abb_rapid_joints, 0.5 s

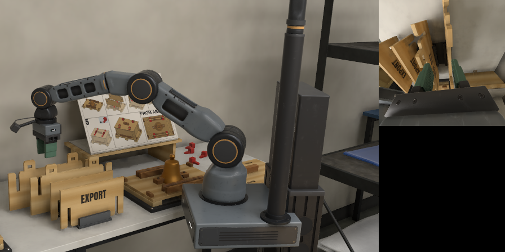R joints 18 52 55 0 74 -53, 630 -188 200, 0 0 -100, 56 -83 0, 41. Torso joints 519. Base. Camera 404 1455 748, -15 -95 -26, -99 14 5
MoveAbsJ [18.3,51.6,55.0,0.0,73.5,-52.6], vmax, fine, tool0;
g_MoveTo 40.7;
Set_torso [519.0];
Set_base [0.0,0.0,0.0];

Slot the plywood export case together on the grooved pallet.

MoveAbsJ [21.5,53.9,57.2,0.1,69.0,-52.9], vmax, fine, tool0;
Set_base [0.3,0.0,0.0];
